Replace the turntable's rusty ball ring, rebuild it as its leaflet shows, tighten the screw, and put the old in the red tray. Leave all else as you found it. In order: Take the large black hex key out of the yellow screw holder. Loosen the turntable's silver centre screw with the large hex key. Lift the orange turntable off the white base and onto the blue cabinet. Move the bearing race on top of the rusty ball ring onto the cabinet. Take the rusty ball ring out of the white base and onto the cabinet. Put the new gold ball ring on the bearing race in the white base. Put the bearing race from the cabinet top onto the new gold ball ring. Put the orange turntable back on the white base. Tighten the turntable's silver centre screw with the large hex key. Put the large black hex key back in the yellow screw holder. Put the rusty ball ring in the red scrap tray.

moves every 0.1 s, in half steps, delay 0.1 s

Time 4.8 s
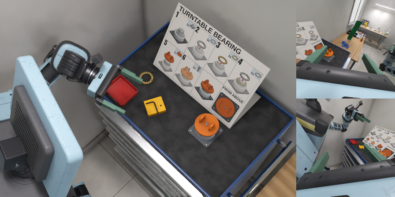C563 R461767285470518594585461535110e465833221 L473753378587526458457496410110e400796446

hold
B505500500
B519501500
B535501500
B545501500
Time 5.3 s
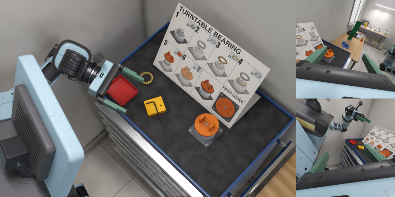C563 R464767286470518594585461535110e468833223 L476752380587525458457497410110e402796448

B546501500
B539501500
B522501500
B507499502
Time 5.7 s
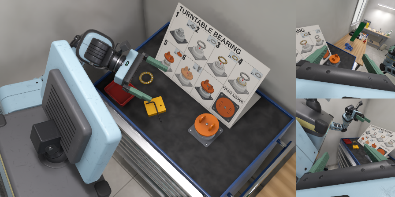C563 R482767296470518594585462535110e484833231 L494754390587526457457496410110e419796457

B500494510
B501488522
B504482533
B507477543
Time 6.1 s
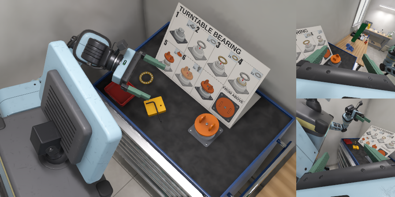C563 R484767297466518592584461539110e490833233 L492753391589525461461497408110e417796456

B509472551
B510469558
B511467562
B512465565
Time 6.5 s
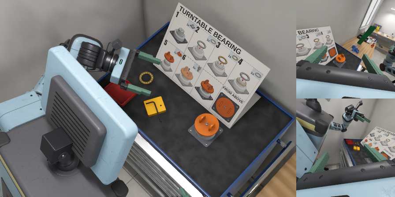C563 R497767302452518586576461551110e510833239 L490753396594526476476497403110e406796449

B512465565
B511466564
B510468560
B509471554
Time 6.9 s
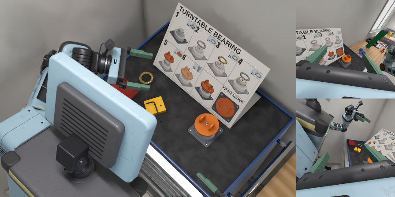C563 R511767311436518575565461565110e536833252 L486753402596526494495497400110e393796438

B508475546
B506480538
B504486527
B502492516
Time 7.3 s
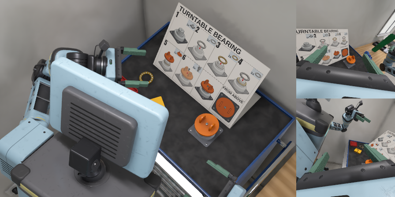C563 R520767318426518565556461574110e555833266 L483753405596526508509497400110e384796426

hold
hold
hold
hold
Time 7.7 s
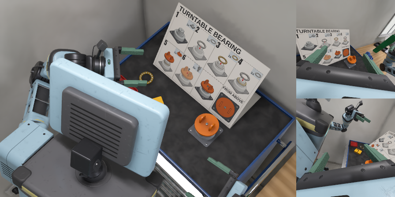C563 R519767319426518564555461574110e556833266 L482753405596526508510496401110e384796426

hold
R500496498 L500496498
R498482498502500498500e498482498 L498478496502500498500e502484496
R496464496e492464495 L496456496e501466488
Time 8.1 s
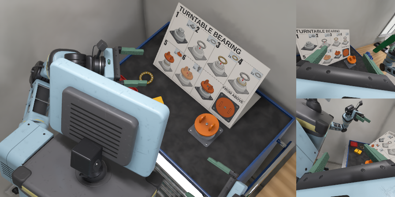C563 R520767319426518565555461574110e556833266 L482752405596526508510497401110e384796426

R496450496502500498500e490450493 L494442494502500498500e497452482
R498446496e494444494 L496444496e496450480
R500448498e495446492 L498448498e494450479
R500458500e489454489 L502460502e490458475
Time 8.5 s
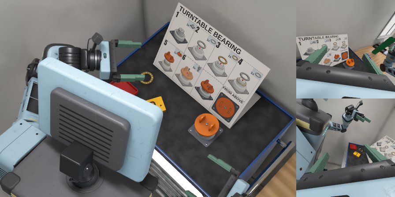C563 R519755318426518565554459573110e556822265 L481740404597524509509498400110e384787423

R502470504e479464486 L504474506e484468471
R503488508498500502500e473476484 L505496508498500502500e482484471
R503502508496500502500e483492487 L505512508
R504506504 L503512508498500502500
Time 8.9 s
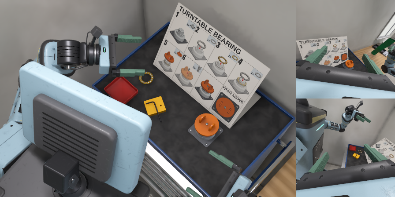C563 R519750319425518564554460574110e552814263 L482735405596525508509497400110e381779417

hold
L498492498
hold
R496494504494496504460 L500506498496498502460
